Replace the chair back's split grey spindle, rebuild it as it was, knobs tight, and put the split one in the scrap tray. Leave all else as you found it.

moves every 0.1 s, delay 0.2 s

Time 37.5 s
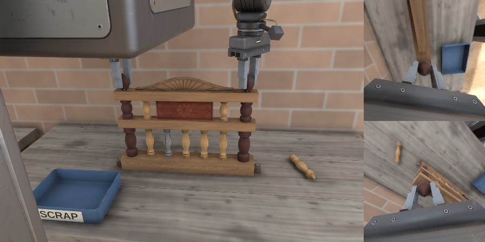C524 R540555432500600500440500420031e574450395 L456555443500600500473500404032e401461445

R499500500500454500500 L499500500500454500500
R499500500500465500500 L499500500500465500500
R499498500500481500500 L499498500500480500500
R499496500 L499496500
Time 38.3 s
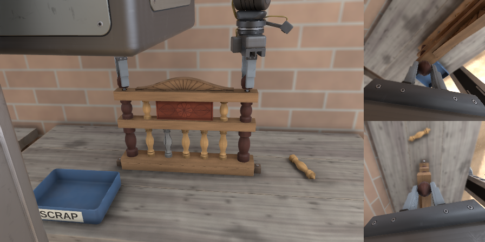C524 R540554432500600500506500400031e574449395 L456554443500600500543500410032e400462445

R499499500
R499496500 L500496500
R499488499500502501500 L499489500e500486500
R499483496500507501500 L493485500501500498500e490481500
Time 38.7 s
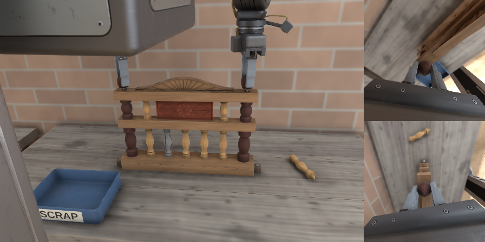C524 R540554432500600500506500400031e574448395 L456554443500600500543500410032e400461445

R501483490500513502500 L481485499501500495500e471484500
R502489482500518502500 L468494500502500493500
R502495478500520503500 L457506501502501491500
R504503475500520503500 L455521502502501493500
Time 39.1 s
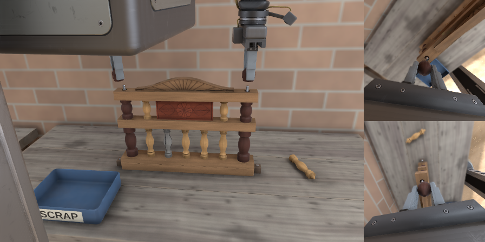C524 R541548429498600500494500400031e576445393 L451549443504600502543500410032e395456445

R506509472501520503500 L458533504501500496500
R510518469502519503500 L466542504500500499500
R515527465503519503500 L472548504499500502500
R517536465503517502500e526533473 L477549505499500503500e494527496
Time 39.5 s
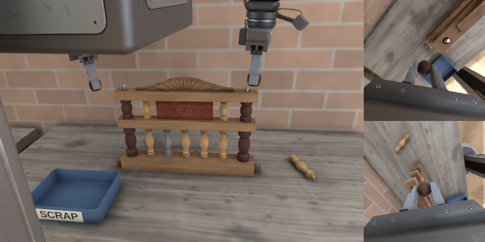C524 R542550419495600502466501406031e585447386 L434558444513599504542498409032e373462443

R517542468502516500500e523541474 L479550506499500504500e500527497
R515548471501514499500e517542479 L479551506499500505500
R513550475500513499500 L478552505499500505500
R511553478499513498500 L479552505499500504500
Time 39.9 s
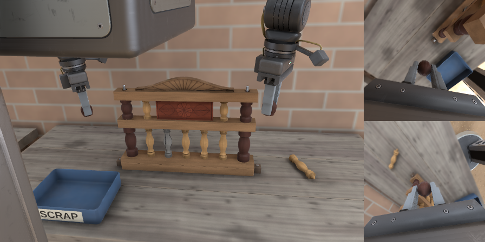C524 R550567404494600507443503418031e598464373 L424581446507600502542498409032e368477440

R509553481497514498500 L481552505500501504500
R507555483496513498500 L484549504500501503500
R506557485496513499500e492545494 L488546503500500502500e512528494
R505554488497512499500 L493538502500500501500
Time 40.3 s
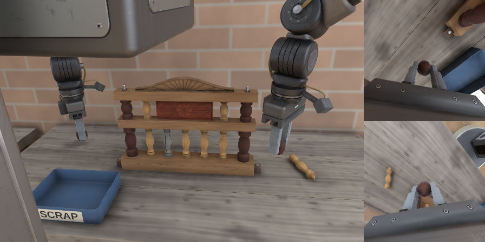C524 R553586397498600505430502429031e598476371 L416600448502600500541500409032e370487439

R503550491497511499500 L496532500
R501542495498508499500 L499524500
R500534498499505499500 L500520500
R500527499 L500514500
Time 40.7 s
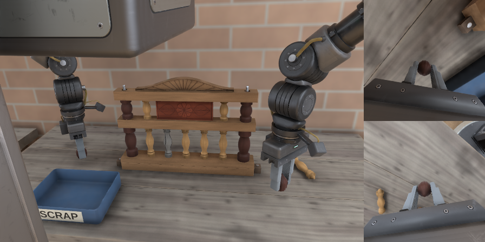C524 R555608392500600500419500441031e594492370 L414615449500600500541500409032e375498436

R500521500501501500500
R500514500
R500506500
hold
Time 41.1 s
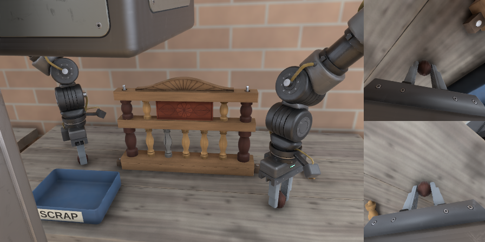C524 R555619392500600500417500444031e589502370 L414619449500600500541500409032e377502434

hold
R500501501500500500519 L500501500500500501518
hold
hold
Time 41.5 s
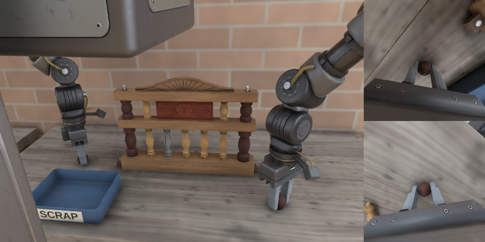C524 R555619392500600500417500444031e589502370 L414619449501600500541500409032e377502434

hold
hold
hold
R500495500 L500495499
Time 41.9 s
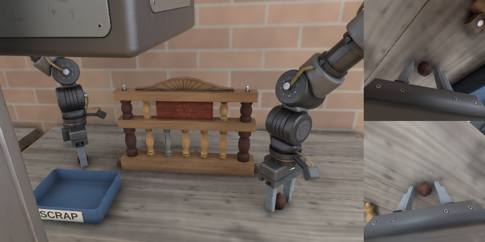C524 R555620392500600500417500444050e589502370 L414620449500600500541500409050e377502435

R500486500 L500487500
R500475500500501500500 L500476500
R500467500500503500500 L500467500e488476507
R500458500501510501505 L504459499500501499505e489470509
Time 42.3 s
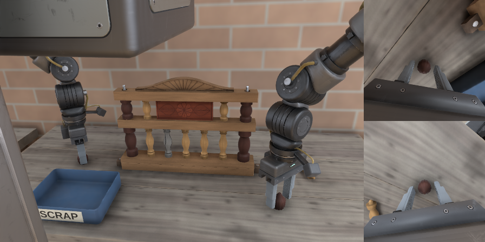C524 R555615392500600500417500444050e591499370 L414615449500600500541500409050e375499436

R501447501503521502500 L509453497501503498500
R503439505505533504500e525465480 L516448495501505498500
R505435509506544506500e525463476 L520446494501506497500
R508439513504550506500e518464483 L523447494501506497500
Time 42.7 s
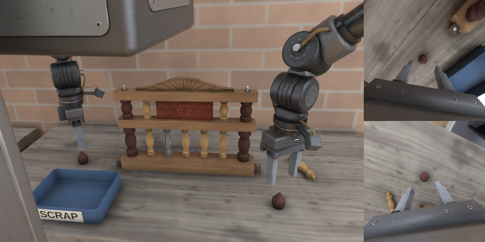C524 R555598393499600503408500461055e597491367 L416599448502600501539501408055e371490438

R510446518500554505500 L525447494501507497500
R511457523496555503500 L527449494500507497500
R513464528494556502500 L530450495500508497500e513467507
R515471532493555501500 L531452495499508497500e517468506
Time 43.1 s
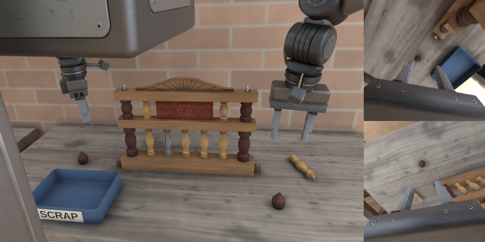C524 R559574398496599510405493530055e604476360 L426577445506600503530501405055e370476441

R516474536494555500500 L535452494499509497500e520468506
R517478539495554500500e492493515 L537455494498509497500e524470505
R517481543496553500500e484489527 L540459494498509498500
R516483541498546500500e483481528 L545462496498509498500
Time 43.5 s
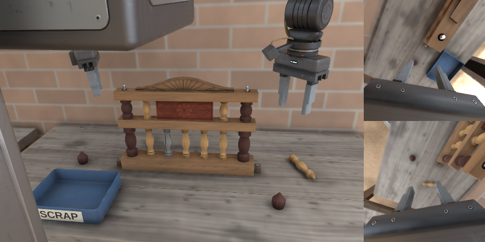C524 R565562412500600503452497588055e601469367 L439558443511599501519499402055e376463443

R511488534499534499500e485484522 L549468496498510499500
R507494520500520500500e491490512 L551476496498510500500
R503498508500509500500e496498506 L554483494499509502500
Re499498500 L557488494500508503500
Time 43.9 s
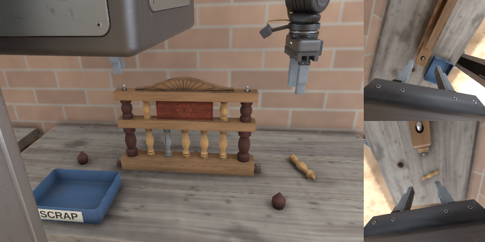C524 R570557427500600500508500600055e595464376 L457544442513599497505496400055e390453445

L557497493501508505500
L556503494503507505500
L554510494504507505500
L545519494504505505500
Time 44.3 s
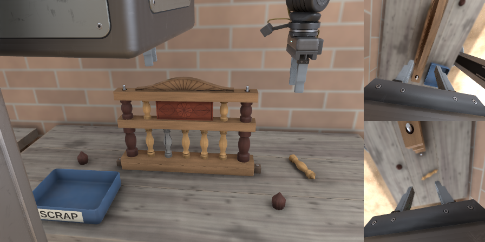C524 R571556428500600500513500599055e594463378 L480540440507600496494496400055e414449442

L530527495503503503500
L516535497502502502500
L505540500
L500538501e507525496
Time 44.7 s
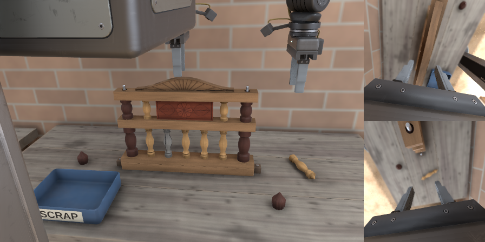C524 R571556428500600500513500599055e594463378 L497548438500600500488500401055e439454434

L498531501e504518498
L499519500500500499460
L500508500500500499460
L500502500500500500460
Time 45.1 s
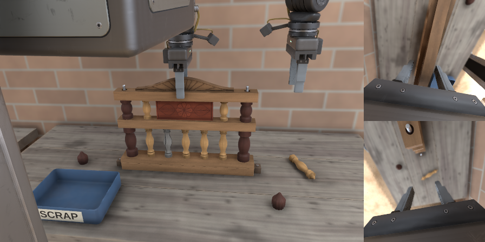C524 R570556428500600500513500599055e594463378 L497562438500600500487500401055e443464432

L499500500500500500460
L499499500500500500464
hold
L500500500
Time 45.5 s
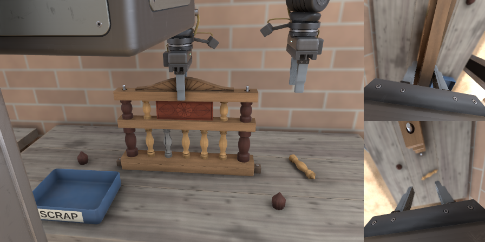C524 R570556428500600500513500599055e594463378 L497563438500600500487500401036e443465432

hold
hold
L500491500
L500482500
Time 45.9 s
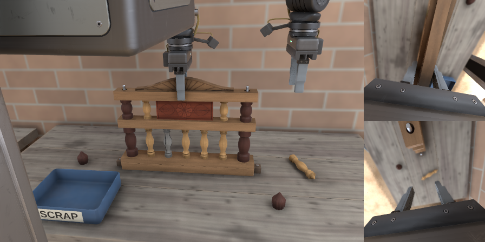C524 R570556428500600500513500599055e594463378 L497563438500600500487500401036e443465432

L500472501
R500499499 L499468501
L493472505
R498499500 L486479509500500499500
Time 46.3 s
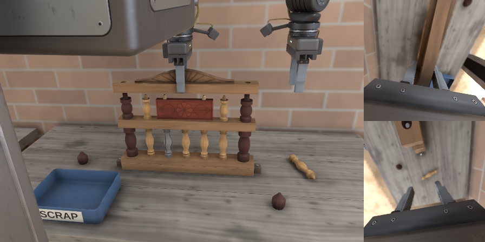C524 R571556428500600500513500599055e594463378 L497554438500600500487500401036e441459433

R491498501501500500500 L472487519500500498500
R480496502502500501500 L461491528
R464492503506500505500 L453497532500499498500e453492518
R451489504509500509500 L452502531500499498500
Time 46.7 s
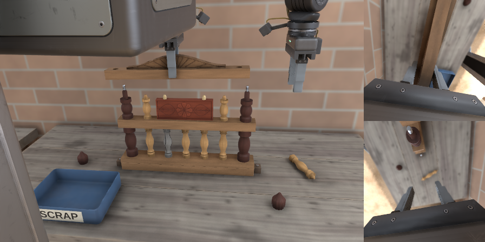C524 R567555428499600501513499599055e594463378 L487548445502600500487500401036e430454438

R445487505511500512500 L453509528500500498500
R444486506510500513500e501504499 L455515526
R443488508506500512500e492502510 L456523525
R442490509501499509500e482501522 L457529524501499500500
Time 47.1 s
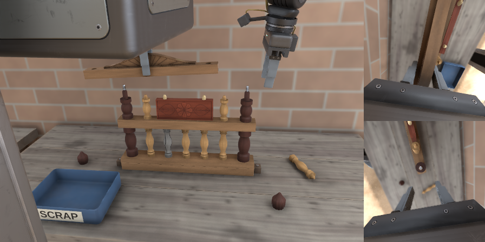C524 R546551430485598515514487598055e595465377 L468551457505600500487501401036e411455444

R442494509497499505500e471501533 L458534522
R443500508494499500500e461500539 L459537519
R445505509493500495500 L461537517500500501500
R449512508493500490500 L462539514
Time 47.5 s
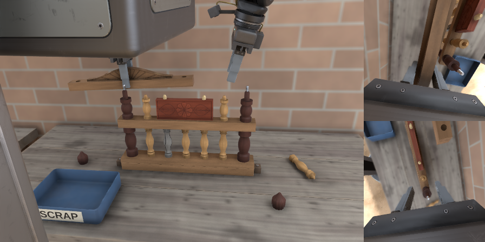C524 R523548434478597512514491599055e584465388 L451565465505600501488501401036e399463445

R452519507493500487500 L463540513
R457524506493500486500e425501538 L463539513500500501500
R469529504495500489500e438502527 L464541512500500502500
R483531503498499493500e460509514 L465542510
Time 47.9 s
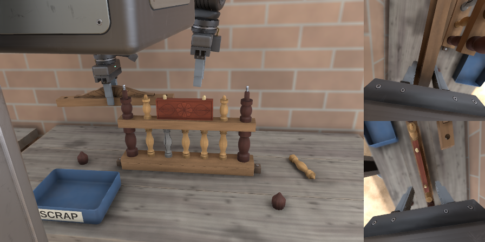C524 R504555436493600502513499599055e557466406 L436581471503600500487500401036e393473445

R495538501 L469544508e492537493
R500544499500500499500 L474544507501500502500
R502544499 L480545505
R501537500 L486542504
